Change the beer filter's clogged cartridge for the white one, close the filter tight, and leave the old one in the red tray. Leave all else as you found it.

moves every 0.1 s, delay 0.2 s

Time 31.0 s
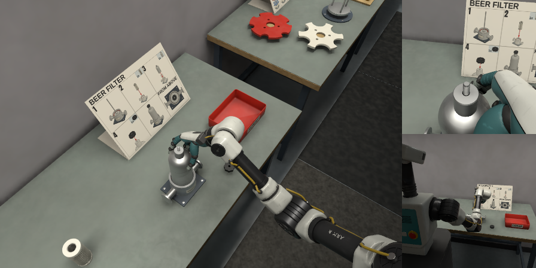C554 R482723386459584464433500575072t515504625i524592626m506592625r490540563l479539557e569718331

R500452499t504533496r500500497l500500498
R500443499r500500497l500500498
R500438499
R501439498
R501441498t505533496r500501498l500501499
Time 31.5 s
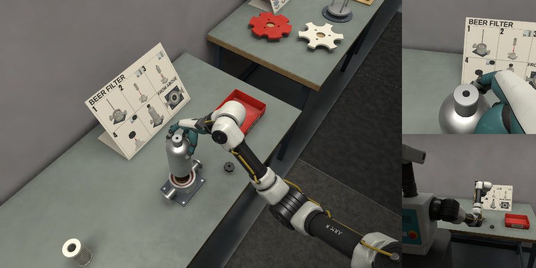C554 R482703386459584464433500575072t514504625i523592626m506592625r490539559l479539553e565711335

R501442499
R500441499
R497444497r499502499l500501499
R486453489
R473466480
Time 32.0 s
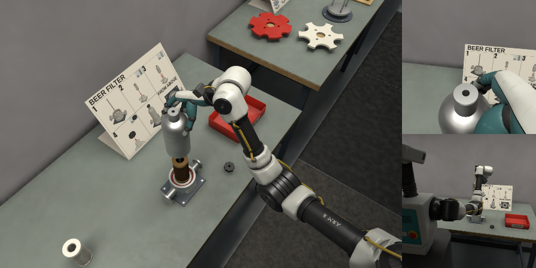C554 R482672386459584464433500575072t515504625i523592626m506592625r491540557l479540552e554693341

R463491474
R460515472
R461531473
R464536476
R468540478
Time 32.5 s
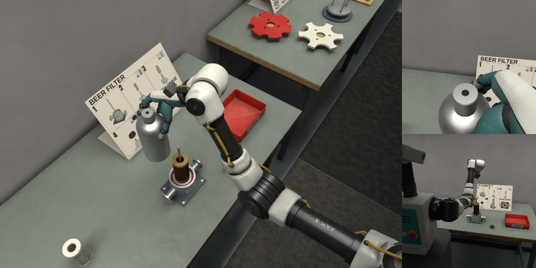C554 R465666375460584463433500574072t515504625i523592626m506592625r490542556l478541551e540683333

R471541479
R473545480
R475547482
R479548484
R481549486
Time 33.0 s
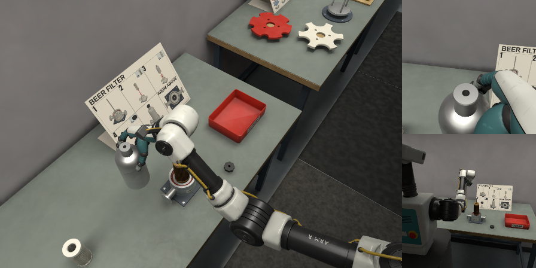C554 R448690365460584463433500574072t515504625i523592626m506592625r490542556l478541551e534693319

R484552487
R487552490
R491553492
R494552494
R497546496
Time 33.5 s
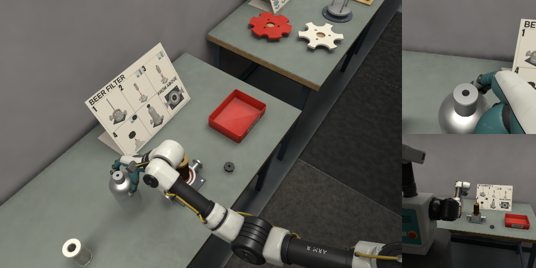C554 R438718359460584463433500574072t515504625i523592626m506592625r490542556l478541551e534702310

R500536498
R501524499
R501515499
R501508499
R502506499
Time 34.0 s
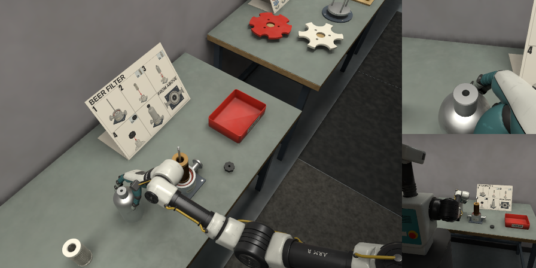C554 R436739358460584463433500574072t515504625i523592626m506592625r490542556l478541551e537707308

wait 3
R501502499t501517500i499491501m500492500
R501501499t499500500i499500500m499500500
Rt500498500i500502500m500502500
R501498498t500496500i500504500m500504500
R501485498500503500500t500489500i500510500m500510500r500499502l500499502
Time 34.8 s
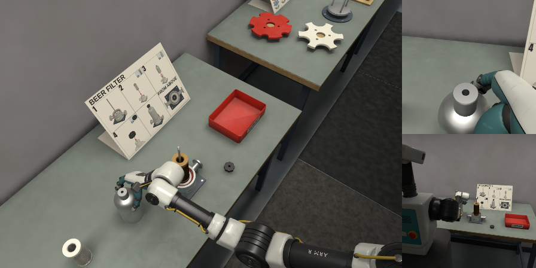C554 R437741358459584464433500574074t516503625i523593626m506592625r490542556l478541551e537707308

R501470498500505500500t500488499i500508500m500511500l501498503
R501458497500508500500t499492499m500506500r500499506l500499505
R501452497500511500500r500499504
R506449500500513500500l500500502
R512450504500514499500t500501500r500500502l501500502
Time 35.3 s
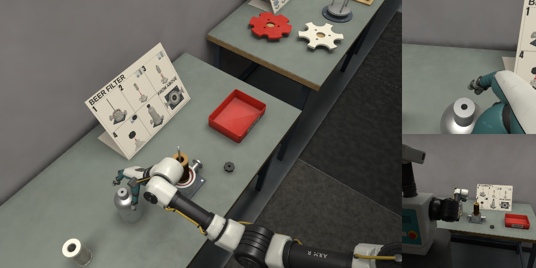C554 R437730358457584467439500579096t516490624i523603625m506604625r490541559l479539554e536707306

R520456510500514499500r500500502
R528460515500514500500r500500502
R533465518500513500500r500500502l500500502
R536468520500510500500r500500502
R538471522500505499500
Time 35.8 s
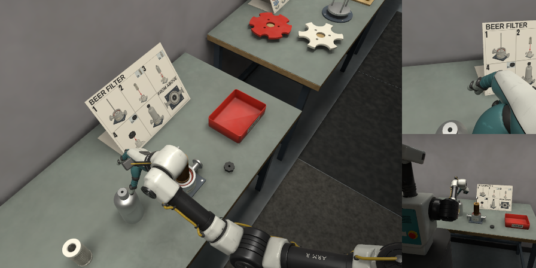C554 R445704362450584479461500592096t515491624i523601626m506603625r490540564l479539558e533704304

R539474523500502499500r500500501
R541478524
R542485525
R542498524
R539511522500500500500
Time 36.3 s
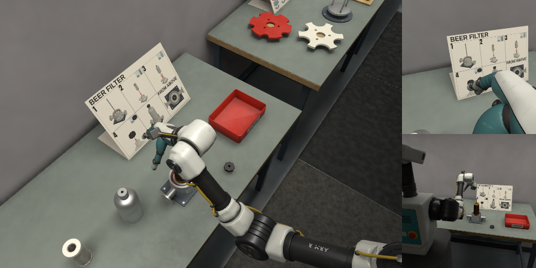C554 R465689375448584484471500596096t515491624i523601626m506603625r490540566l478539559e539704315

R528525515500501500500
R515531507500502500500
R505522501
hold
hold
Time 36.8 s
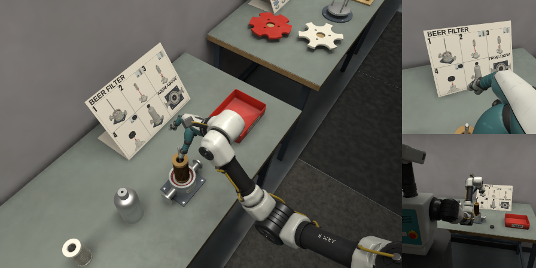C554 R482697386447584485473500596096t515491624i523601626m506603625r490540566l478539559e554713325

hold
R501517499501504500500t500508501i500497500m500494500
R501534498501507500500i500491500m500488500
R500546497500505500500
R500546498500502500500t500504500m500495500
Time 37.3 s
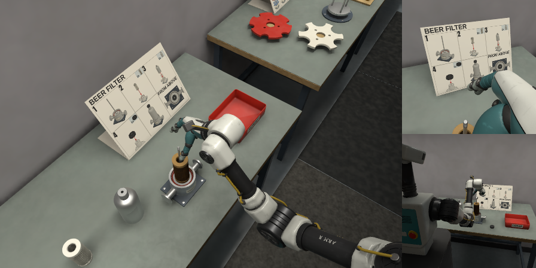C554 R482701386447584487475500597093t515493624i523600626m506602625r490540566l478539559e555715323

R501542499t500503500i501501499m500499500
R501532499m500498500
R500523498t500511501i500496501m500493500r500500498l501500498
R500516498t500503500i500499500m500498500r500501500l501500500
R500508498t500510500i500495500m500496499r500500498l500500499
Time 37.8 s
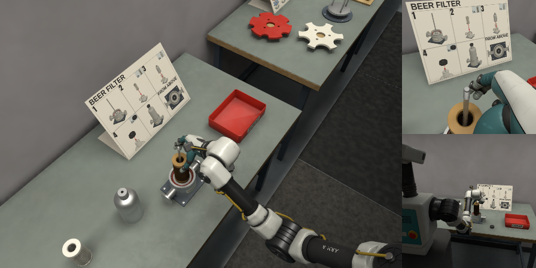C554 R482723386447584489480500598076t515501625i524593626m506592625r490540566l478539559e562725316

Rt500495499i500501499m500504500r500500501l500500501
hold
hold
Rt500511500i500489500m500488500
Rt500512500i500488500m500488500
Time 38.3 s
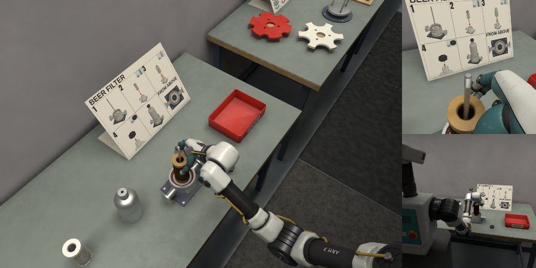C554 R482727386447584489480500598070t515505625i524591625m506590625r490540565l479539559e563726315

Rt500511500i500488500m500488500
Rt500510500i500488500m500488500
Rt500501500i500499500m500498500
Rt500510498i499497499m500496498r500500498l500500499
Rt501520497i499495499m500494497r500500497l500500497
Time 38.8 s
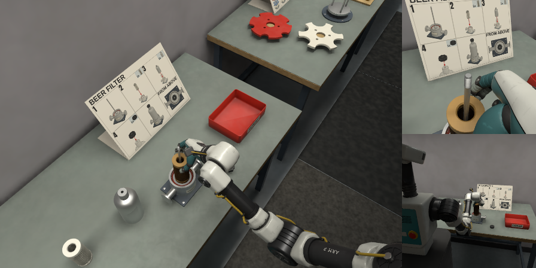C554 R482727386447584489480500598050t515513625i524578626m506578626r490540566l479539559e563726315

Rt501522496i499491498m500491497l501500497
R501492499500501500500t501522496i499488498m500487497r500500497
R501478499500502500500r500500497l501501498
R500463498500504500500t502522496l500500498
R500450498500505500500r500500497l500500498
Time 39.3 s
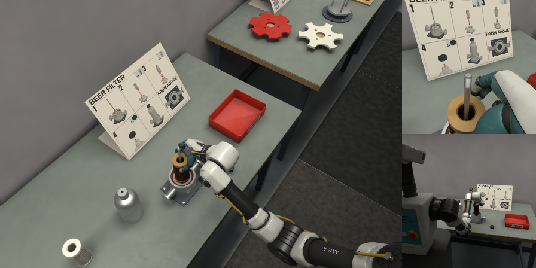C554 R482726386447584489480500598048t515515624i524578625m506579625r490540563l479539557e563726315

R500445498500504500500l500500498
R500443498501503500500
R500443499r500501498l500501498
R500442499
R501444499
